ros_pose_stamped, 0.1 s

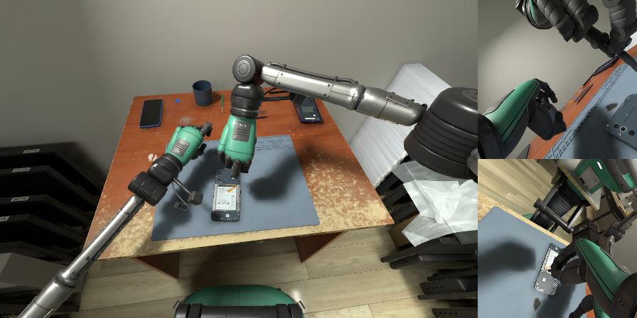R 431 -4 849, 8 9 -99, -99 14 -6, 0, tips 13 38 124, 21 48 122, 4 54 123, -9 33 67, -19 34 62. L 549 96 824, 73 -26 -63, -52 38 -76, 10, tips 17 -29 107, 18 -65 108, 6 -43 74, -10 -40 66, -21 -40 60. Base. Head 0 44. Camera 148 1 1258, 60 0 -80, 0 -100 0
right_pose: {position: {x: 0.4308, y: -0.0041, z: 0.8486}, orientation: {x: -0.656, y: 0.753, z: 0.011, w: 0.059}}
right_gripper: {position: 0.0000}
right_thumb: {thumb_x: 0.0128, thumb_y: 0.0382, thumb_z: 0.1245}
right_index: {index_x: 0.0206, index_y: 0.0481, index_z: 0.1225}
right_middle: {middle_x: 0.0041, middle_y: 0.0541, middle_z: 0.1228}
right_ring: {ring_x: -0.0088, ring_y: 0.0326, ring_z: 0.0672}
right_little: {little_x: -0.0193, little_y: 0.0341, little_z: 0.0624}
left_pose: {position: {x: 0.5486, y: 0.0961, z: 0.8244}, orientation: {x: -0.450, y: 0.783, z: -0.326, w: 0.278}}
left_gripper: {position: 0.0104}
left_thumb: {thumb_x: 0.0173, thumb_y: -0.0289, thumb_z: 0.1066}
left_index: {index_x: 0.0178, index_y: -0.0654, index_z: 0.1081}
left_middle: {middle_x: 0.0059, middle_y: -0.0432, middle_z: 0.0739}
left_ring: {ring_x: -0.0097, ring_y: -0.0399, ring_z: 0.0658}
left_little: {little_x: -0.0209, little_y: -0.0395, little_z: 0.0595}
base: {forward: 0.0000, left: 0.0000, turn_left: 0.000}
head: {pan: 0.003, tilt: 0.766}

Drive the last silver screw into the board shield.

right_pose: {position: {x: 0.4306, y: -0.0051, z: 0.8471}, orientation: {x: -0.634, y: 0.771, z: 0.005, w: 0.060}}
right_gripper: {position: 0.0004}
right_thumb: {thumb_x: 0.0110, thumb_y: 0.0461, thumb_z: 0.1217}
right_index: {index_x: 0.0203, index_y: 0.0466, index_z: 0.1220}
right_middle: {middle_x: 0.0047, middle_y: 0.0490, middle_z: 0.1203}
right_ring: {ring_x: -0.0090, ring_y: 0.0326, ring_z: 0.0668}
right_little: {little_x: -0.0183, little_y: 0.0342, little_z: 0.0626}
left_pose: {position: {x: 0.5483, y: 0.0959, z: 0.8242}, orientation: {x: -0.450, y: 0.784, z: -0.326, w: 0.279}}
left_gripper: {position: 0.0103}
left_thumb: {thumb_x: 0.0173, thumb_y: -0.0284, thumb_z: 0.1068}
left_index: {index_x: 0.0178, index_y: -0.0647, index_z: 0.1080}
left_middle: {middle_x: 0.0058, middle_y: -0.0433, middle_z: 0.0741}
left_ring: {ring_x: -0.0097, ring_y: -0.0403, ring_z: 0.0651}
left_little: {little_x: -0.0207, little_y: -0.0395, little_z: 0.0597}
head: {pan: 0.004, tilt: 0.766}
